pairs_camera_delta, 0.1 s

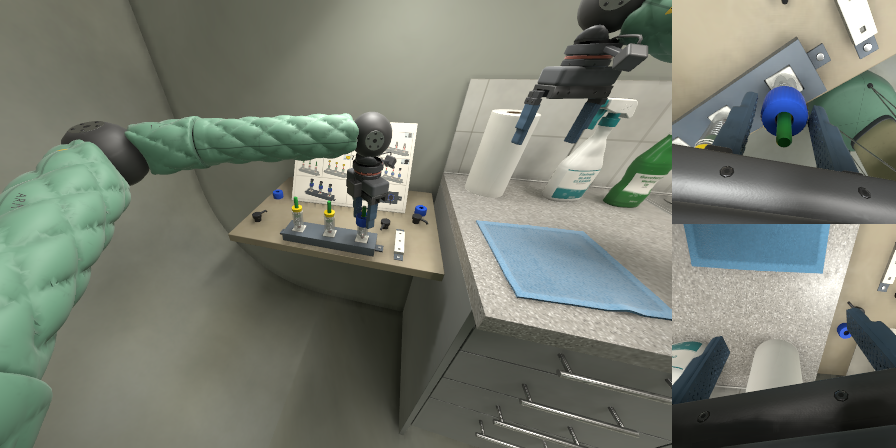R 439 -181 468, 0 81 58, -100 5 -6, 110. L 72 -16 589, 0 81 58, 48 51 -72, 48. Camera 427, 0 -81 -58

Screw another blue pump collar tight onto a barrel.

R: position x=+0 y=+0 z=+0 rotation rx=+0.0 ry=-0.1 rz=+0.0 | L: position x=+1 y=-7 z=-5 rotation rx=+0.0 ry=+0.1 rz=+0.1
